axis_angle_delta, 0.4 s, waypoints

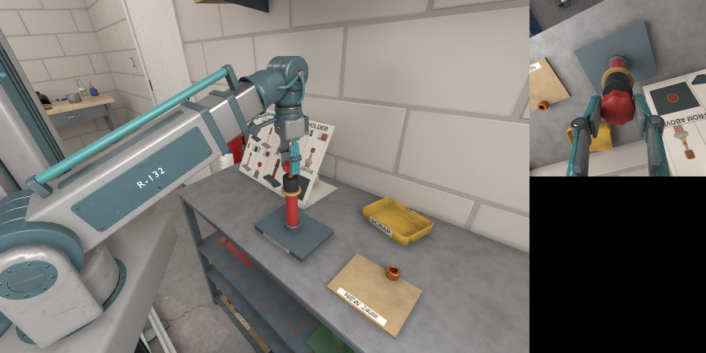R 468 290 1037, 0 0 -100, -35 94 0, 39. Base. Camera 404 -276 1336, -1 87 -50, 100 -4 -9

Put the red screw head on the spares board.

position: 3.9 -6.6 2.9; rotation: -0.01 0.00 -1.00 30.2; gripper: 2.9
base: 0.0 0.0 0.0
